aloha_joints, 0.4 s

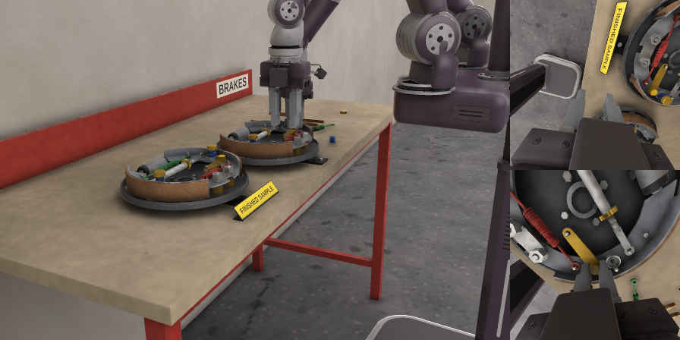R joints -34 41 22 79 0 38 -39, 438 67 922, 0 0 -100, 95 -31 0, 17. L joints 40 14 12 125 1 29 56, 291 384 1014, 1 0 -100, 99 13 1, 32. Torso joints 753. Base. Camera -231 1315 1269, 51 -80 -32, -84 -54 -2
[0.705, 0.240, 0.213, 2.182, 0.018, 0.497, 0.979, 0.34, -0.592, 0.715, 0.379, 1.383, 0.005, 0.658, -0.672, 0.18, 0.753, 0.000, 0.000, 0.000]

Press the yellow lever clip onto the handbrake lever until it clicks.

[0.703, 0.243, 0.212, 2.177, 0.016, 0.503, 0.982, 0.34, -0.591, 0.741, 0.383, 1.369, 0.003, 0.647, -0.671, 0.00, 0.752, 0.000, 0.000, 0.000]
